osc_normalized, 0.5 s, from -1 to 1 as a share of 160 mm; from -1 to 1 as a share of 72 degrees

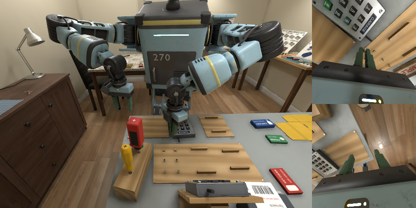R 368 -201 135, 0 1 -100, -7 -100 -1, 60. L 423 45 67, 1 0 -100, 77 64 1, 8. Base. Camera 901 62 510, -83 -16 -53, -17 98 -3

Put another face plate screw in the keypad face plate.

[0.000, 0.000, 0.000, 0.000, 0.000, 0.000, -0.08, -0.153, 0.034, -0.100, -0.004, 0.000, 0.000, 0.86, 0.000, 0.000, 0.000]
